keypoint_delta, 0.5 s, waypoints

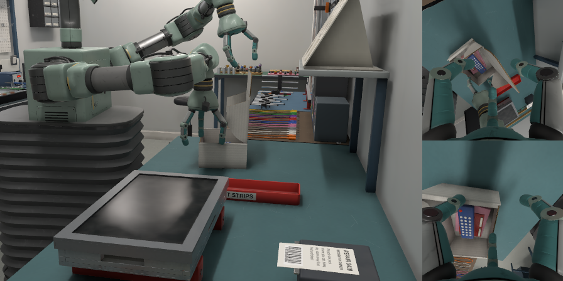R -21 314 1301, 1 100 2, -91 0 40, 107, tips 0 -61 146, 53 30 147, -54 31 147. L 98 89 1456, 31 94 -14, 95 -32 -6, 73, tips 0 45 147, 38 -22 147, -38 -22 147. Base. Camera 404, 0 24 97, 100 -1 0

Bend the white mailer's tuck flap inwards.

R500507500485500502511500489t500503500i500500500m503496501 L543482414517490553513503526t500500500i500500500m500500500 B500500500
